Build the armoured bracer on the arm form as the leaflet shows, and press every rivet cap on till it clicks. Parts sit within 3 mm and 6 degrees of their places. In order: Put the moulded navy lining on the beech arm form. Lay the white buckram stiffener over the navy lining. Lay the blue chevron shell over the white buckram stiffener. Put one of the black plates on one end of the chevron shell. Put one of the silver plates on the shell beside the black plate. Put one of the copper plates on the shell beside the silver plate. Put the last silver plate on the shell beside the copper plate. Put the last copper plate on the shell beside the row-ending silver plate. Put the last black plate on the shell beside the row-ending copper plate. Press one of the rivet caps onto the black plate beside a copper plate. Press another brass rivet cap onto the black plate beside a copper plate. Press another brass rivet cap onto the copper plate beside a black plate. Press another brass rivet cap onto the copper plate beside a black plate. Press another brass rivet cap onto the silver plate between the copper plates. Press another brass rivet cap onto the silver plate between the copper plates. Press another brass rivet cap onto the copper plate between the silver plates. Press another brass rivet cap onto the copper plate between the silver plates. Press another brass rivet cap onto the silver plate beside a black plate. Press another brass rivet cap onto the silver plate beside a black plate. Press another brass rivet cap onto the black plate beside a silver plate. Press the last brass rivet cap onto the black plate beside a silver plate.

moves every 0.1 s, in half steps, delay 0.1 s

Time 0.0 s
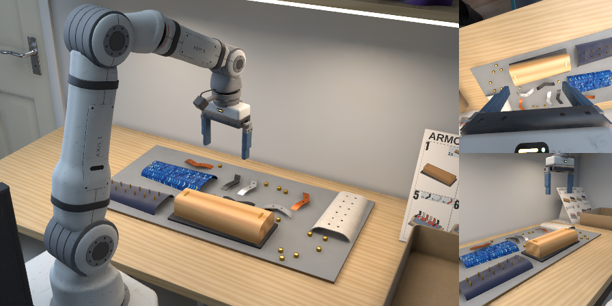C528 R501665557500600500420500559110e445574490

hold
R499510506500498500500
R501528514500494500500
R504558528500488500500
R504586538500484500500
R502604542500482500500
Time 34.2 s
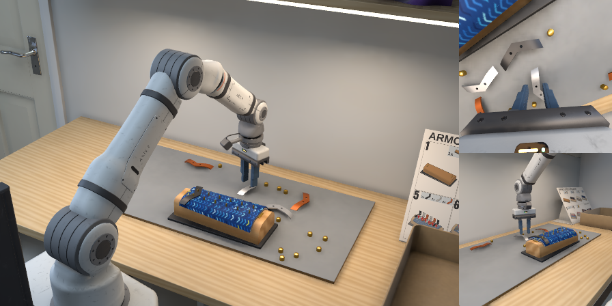C528 R519716603500600500434500575029e474609538

R501514502500498500500
R502524506
R502524506500498500500
R500516503500498500479
R500508500
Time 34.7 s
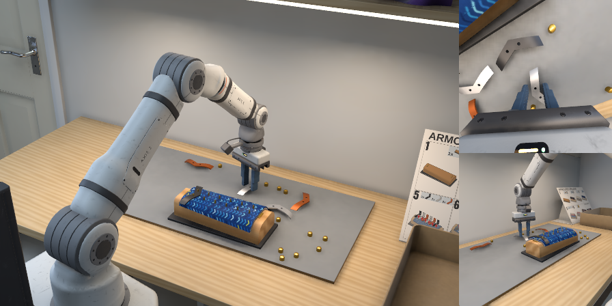C528 R519721604500600500433500575029e475611540

hold
R500500500
hold
hold
R499496498
R498480497
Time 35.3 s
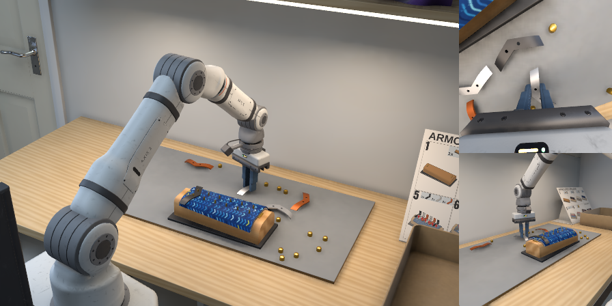C528 R519721604500600500433500574017e476612540

R495460494
R483436478
R468424459
R448430437
R436446423
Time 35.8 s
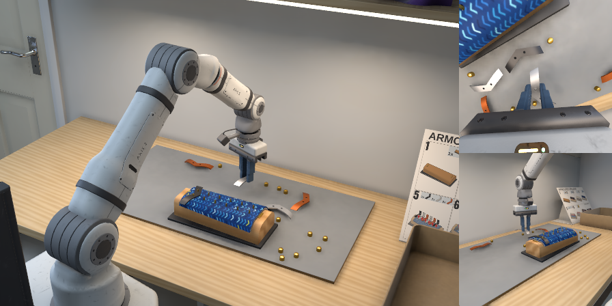C528 R515709600500600501433500574017e471603534

R428464412
R423476406
R423486406
R426492410
R442498426
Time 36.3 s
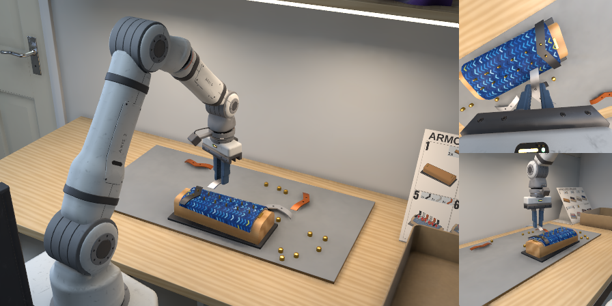C528 R496700577500600501433500574017e457585515

R458502447
R476508470
R490512487
R498508497
hold
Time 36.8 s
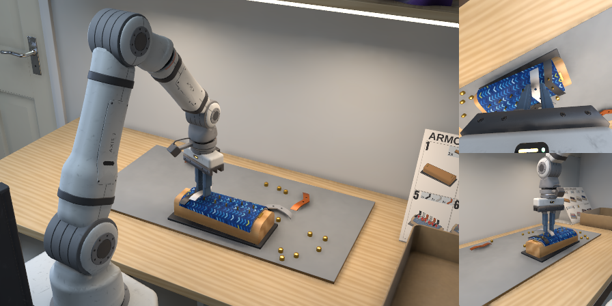C528 R487702565500600500433500574017e451580507

R500500500
hold
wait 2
R500502500
R500506500
R500510500
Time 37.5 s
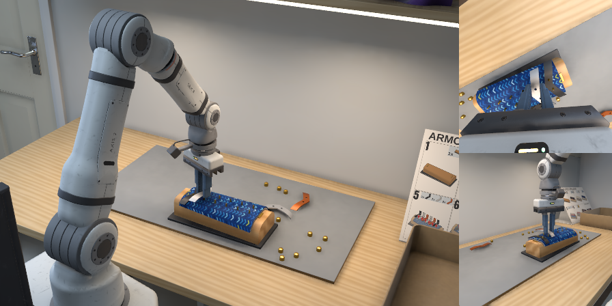C528 R487702565500600500433500574017e452580508

R501512502500498500500
R500512500
R500512500
R500510500
R500508500
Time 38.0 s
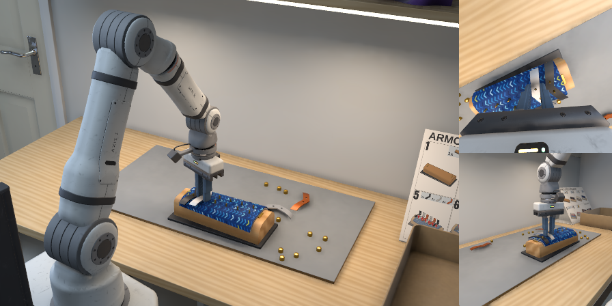C528 R487706565500600500432500574017e453581509

hold
hold
R500500500500500500510
R500500500500500500504
hold
R500488500
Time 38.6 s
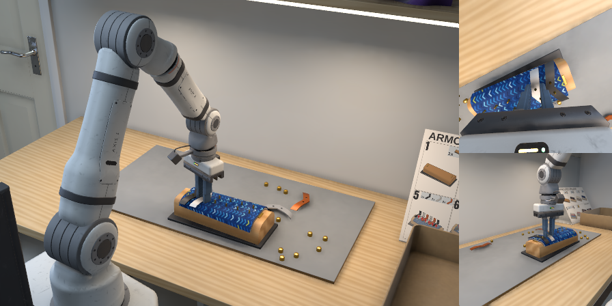C528 R487706565500600500432500574018e453581510

R500472500500500500508
R500468516500506500500
R497474538500514500500
R495486571500524500500
R493496600500532500500
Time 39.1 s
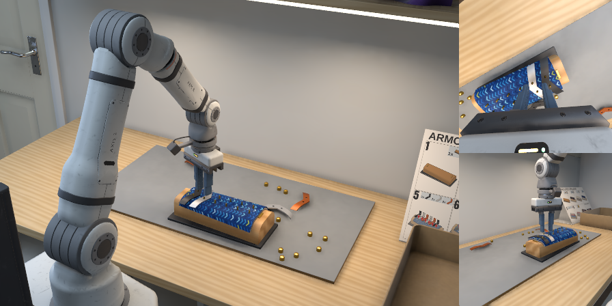C528 R487701568500600500436500577029e452580509

R489502618500538500500
R488504627500542500500
R488506627500542500500
R488510624500542500500
R492516621500540500500
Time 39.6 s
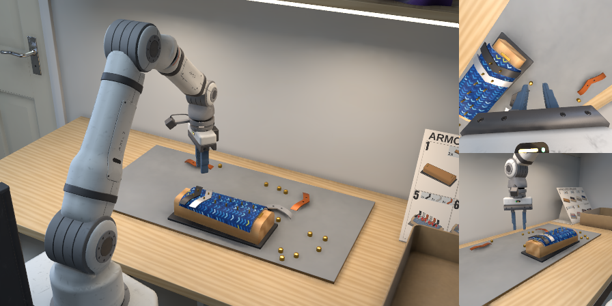C528 R484701599500600499466501594029e454591528

R492520619503540500500
R490530613503538500500
R491540604502534499500
R493546582502526499500
R497548551503518500500
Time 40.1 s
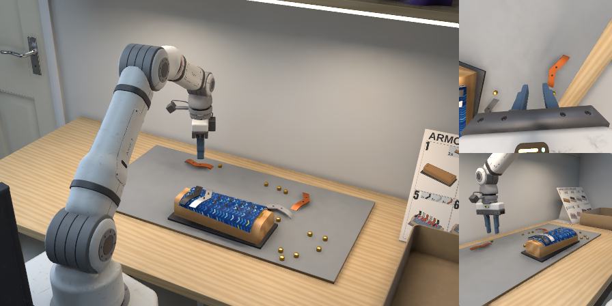C528 R482707629500600499500501600029e455611549

R499538524503510500500
R499528511
R500516503
R500506500500500500500
hold
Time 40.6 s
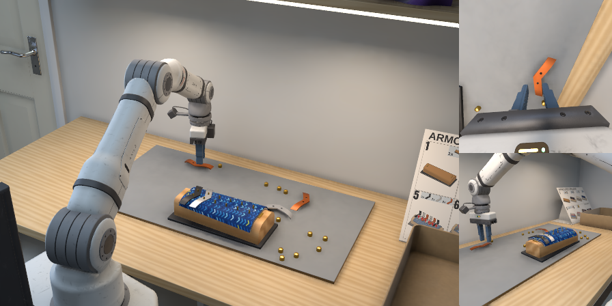C528 R481716637500600500509500600029e456620556

hold
hold
R501512504
R502524509
R502526509500498500500
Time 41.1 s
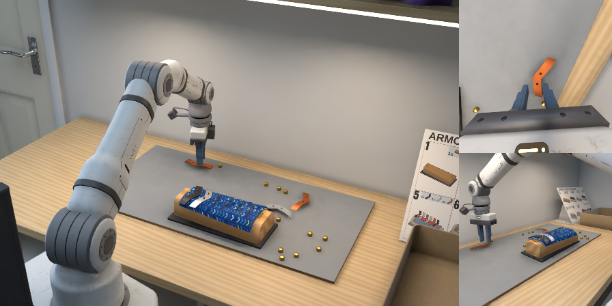C528 R481718637500600500509500600029e456621556

R501518504500498500479
hold
R499502498
hold
R499498498
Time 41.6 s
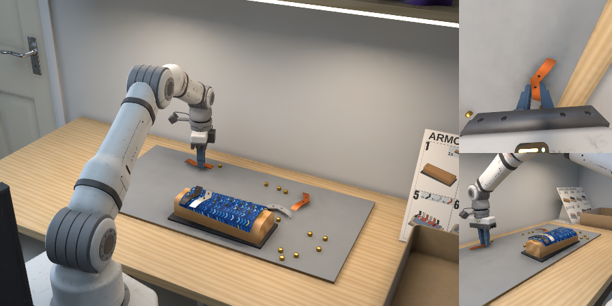C528 R481721638500600500508500600017e456624558

R500482497500498500500
R503462490500494500500
R508442468500482500500
R513434446500466500500
R519436424500450500500
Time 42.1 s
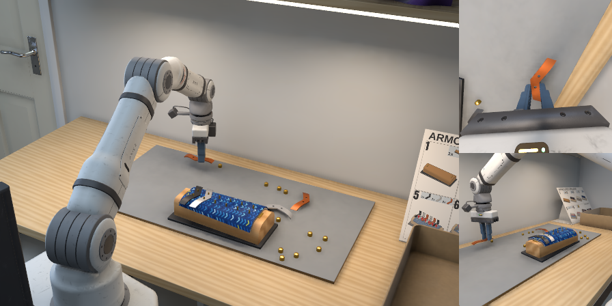C528 R482713634500600500499500600017e456618554

R521448407500440500500
R524464395498434501500
R524474389498430501500
R526480385498426501500
R528484381499424498500
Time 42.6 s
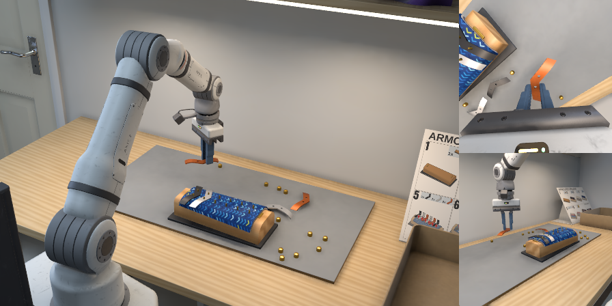C528 R488702608500600501444499583017e456598536

R530490380499422498500
R528494381500424500500
R526498391498430501500
R521500404497438500500
R517502428499452498500
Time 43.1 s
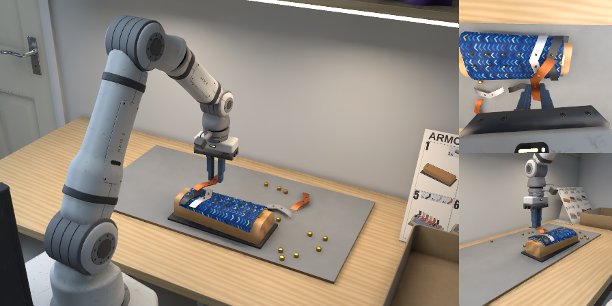C528 R494700580500600501406499535017e457585517

R513504449500466500500
R508508471500480500500
R504510489
R500506497499498498500
hold
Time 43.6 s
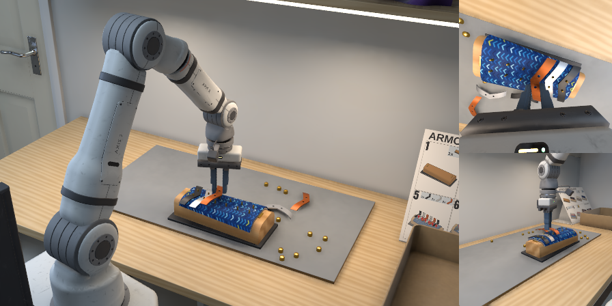C528 R497702568500600501400500508017e457582510

hold
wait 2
R500502500
R500508500
R500512500
R500512500
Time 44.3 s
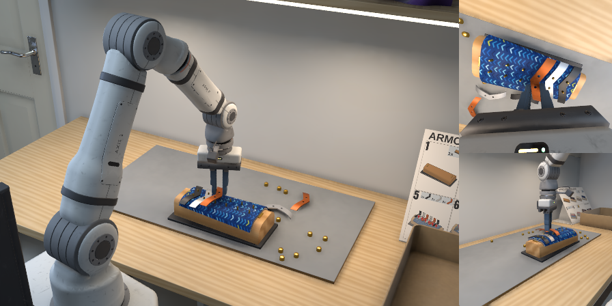C528 R497703568500600500400500508017e457583511

R500510500
R500512500
R500512500
R500508500
hold
